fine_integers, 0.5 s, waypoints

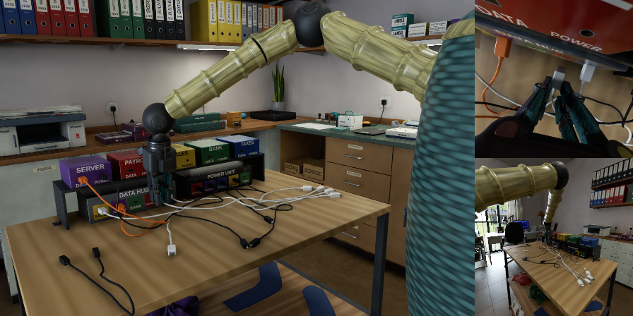R 870 -139 58, 11 -5 -99, -35 -94 1, 17. Base. Camera 132 565 398, 54 -81 -23, -84 -55 -2
87010,-13949,5778,30600,-5451,1895,1676,0,0,0

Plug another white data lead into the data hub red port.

87914,-14201,4971,30608,-5376,1987,7,8,0,6
